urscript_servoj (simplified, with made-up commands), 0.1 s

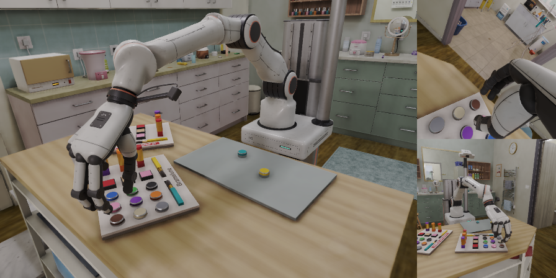R joints 0 46 55 -3 50 -30, 880 42 78, 0 0 -100, 98 20 -1, 49, tips 21 33 176, 34 103 178, 9 102 178, -14 59 85, -31 58 77. Torso joints 423. Base. Camera 1120 524 421, -69 -60 -40, -65 76 -3
servoj([0.0073, 0.8015, 0.9607, -0.0547, 0.8781, -0.5264])
rq_move(164)
set_thumb([0.021, 0.033, 0.176])
set_index([0.034, 0.103, 0.178])
set_middle([0.009, 0.102, 0.178])
set_ring([-0.014, 0.059, 0.085])
set_little([-0.031, 0.058, 0.077])
set_torso([0.423])
set_base([0.000, 0.000, 0.0000])

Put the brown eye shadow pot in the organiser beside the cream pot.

servoj([0.0301, 0.6940, 1.0530, -0.0473, 0.9069, -0.5624])
rq_move(144)
set_thumb([0.021, 0.026, 0.176])
set_index([0.034, 0.106, 0.178])
set_middle([0.009, 0.106, 0.178])
set_ring([-0.014, 0.057, 0.091])
set_little([-0.031, 0.057, 0.082])
set_base([0.000, 0.000, 0.0001])
